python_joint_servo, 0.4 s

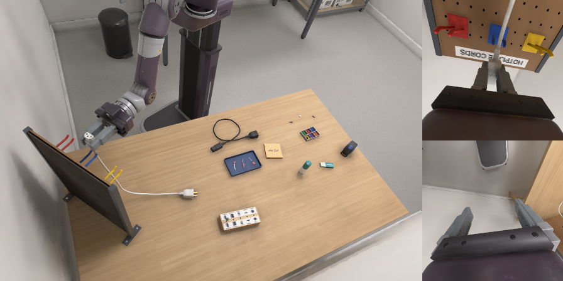R joints -34 -1 12 127 0 42 34, 284 -40 1264, 0 0 -100, 0 100 0, 94. L joints 26 62 14 79 -11 -65 5, 679 448 1204, 96 27 -1, -27 96 -1, 23. Torso joints 935. Base. Camera 780 921 1873, -45 -34 -83, -73 67 12
right.servo_j([-0.589, -0.024, 0.216, 2.218, -0.001, 0.731, 0.589])
right.gripper.move(0.094)
left.servo_j([0.454, 1.080, 0.247, 1.376, -0.195, -1.133, 0.094])
left.gripper.move(0.023)
torso.move(0.935)
base.move(0.000, 0.000, 0.000)

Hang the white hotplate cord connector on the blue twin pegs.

right.servo_j([-0.589, -0.024, 0.216, 2.219, -0.001, 0.731, 0.589])
left.servo_j([0.447, 1.200, 0.191, 1.223, -0.207, -1.045, 0.115])
left.gripper.move(0.000)
